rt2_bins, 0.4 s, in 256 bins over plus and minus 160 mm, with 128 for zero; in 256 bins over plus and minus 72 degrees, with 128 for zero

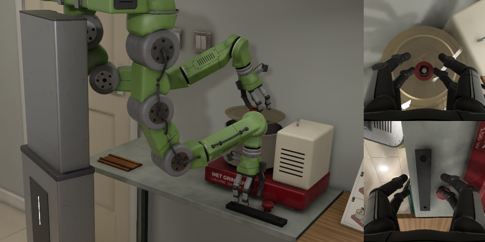R 454 -231 59, 0 0 -100, 95 30 0, 67, tips 19 -41 147, 18 41 146, -18 42 146, -18 -42 146. L 657 -51 300, 44 -10 -89, -21 -98 0, 56, tips 19 36 146, 18 -36 146, -18 -28 148, -18 27 148. Base. Camera -639 -1288 784, 58 76 -30, 80 -60 3

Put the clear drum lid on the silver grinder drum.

0 128 128 128 128 128 128 120 128 128 128 128 128 128 128 128 128 128 128 128 128 128 121 128 128 128 141 128 128 128 128 128 128 128 128 128 128 128 128 128 128 128
